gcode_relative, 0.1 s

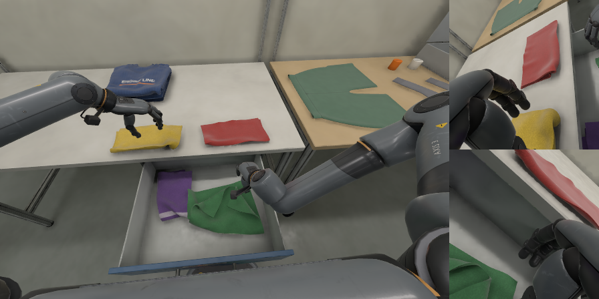R 427 -106 764, 4 1 -100, 99 10 4, 57, tips 17 10 123, 27 84 124, 6 84 125, -16 84 121. L 557 220 951, 2 -3 -100, -52 85 -3, 57, tips 17 -10 124, 27 -83 125, 6 -84 125, -16 -84 121. Base. Head -5 52. Camera 125 -6 1365, 61 -5 -79, -9 -100 0

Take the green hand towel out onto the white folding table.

T1 G91 G1 X0.3 Y-0.6 Z-1.4 A0.0 B0.0 C0.0 S57.1
T2 G91 G1 X-10.3 Y-7.5 Z0.6 A0.0 B0.1 C3.6 S57.2
